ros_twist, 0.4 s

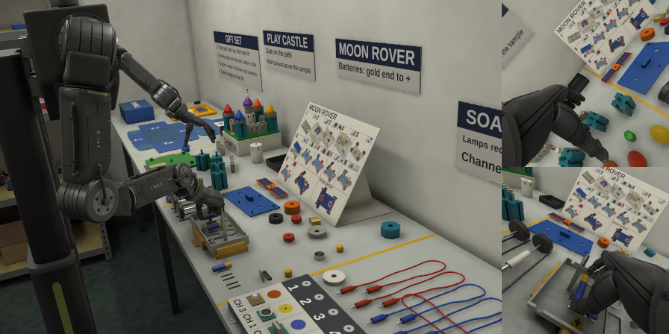R 324 -5 852, 0 31 -95, 100 0 0, 30, tips 12 11 105, 12 68 105, 5 38 53, -8 35 47, -18 35 43. L 410 357 962, 0 0 -100, -98 18 0, 81, tips 13 10 103, 18 -89 104, 3 -90 105, -11 -90 102, -24 -88 86. Base. Camera 10 -1221 1451, 33 88 -35, 92 -38 -9

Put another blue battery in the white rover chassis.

right_twist: {linear: {x: -0.001, y: -0.002, z: -0.009}, angular: {x: 0.00, y: 0.00, z: 0.00}}
right_gripper: {position: 0.014}
right_thumb: {thumb_x: 0.000, thumb_y: 0.000, thumb_z: 0.000}
right_index: {index_x: 0.000, index_y: 0.000, index_z: 0.000}
right_middle: {middle_x: 0.000, middle_y: 0.000, middle_z: 0.000}
right_ring: {ring_x: 0.000, ring_y: 0.000, ring_z: 0.000}
right_little: {little_x: 0.000, little_y: 0.000, little_z: 0.000}
left_twist: {linear: {x: 0.000, y: 0.000, z: 0.000}, angular: {x: 0.00, y: 0.00, z: 0.00}}
left_gripper: {position: 0.081}
left_thumb: {thumb_x: 0.000, thumb_y: 0.000, thumb_z: 0.000}
left_index: {index_x: 0.000, index_y: 0.000, index_z: 0.000}
left_middle: {middle_x: 0.000, middle_y: 0.000, middle_z: 0.000}
left_ring: {ring_x: 0.000, ring_y: 0.000, ring_z: 0.000}
left_little: {little_x: 0.000, little_y: 0.000, little_z: 0.000}
cmd_vel: {linear: {x: 0.000, y: 0.000}, angular: {z: 0.000}}
